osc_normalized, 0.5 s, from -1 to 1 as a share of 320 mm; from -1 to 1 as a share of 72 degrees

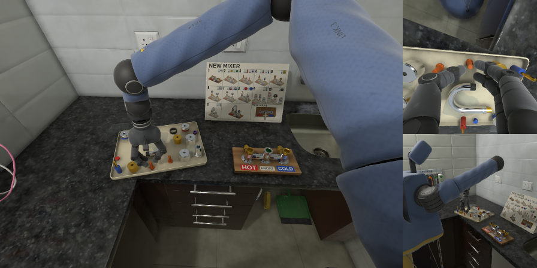R 590 154 54, -5 6 -100, -13 99 6, 16, tips 0 -20 177, 15 19 178, -15 19 178. Base. Head -6 44. Camera 139 -10 619, 71 -7 -70, -10 -99 0

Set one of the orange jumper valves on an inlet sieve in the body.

[0.001, 0.001, -0.021, 0.006, 0.001, 0.000, 0.79, 0.000, 0.000, 0.000, 0.000, 0.000, 0.000, 0.000, 0.000, 0.000, 0.000, 0.000, 0.000, 0.000, 0.000]
